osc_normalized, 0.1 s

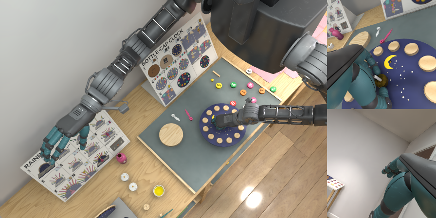R 747 -83 650, 72 16 -67, 67 6 74, 96, tips 15 -12 123, 21 106 124, 4 106 125, -13 107 122. L 171 64 41, -1 0 -100, -65 76 1, 18, tips 17 -24 107, 17 -69 108, 6 -43 74, -10 -40 66. Base. Camera 677 313 1439, -24 -34 -91, -71 70 -8

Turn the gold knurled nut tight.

[0.000, 0.000, 0.000, 0.000, 0.000, 0.000, -1.00, 0.000, 0.000, 0.000, 0.000, 0.000, 0.000, 0.000, 0.000, 0.000, 0.000, 0.000, 0.000, -0.009, 0.011, 0.000, -0.003, 0.000, 0.284, 0.64, 0.000, 0.000, 0.000, 0.000, 0.000, 0.000, 0.000, 0.000, 0.000, 0.000, 0.000, 0.000, 0.000, 0.000, 0.000]
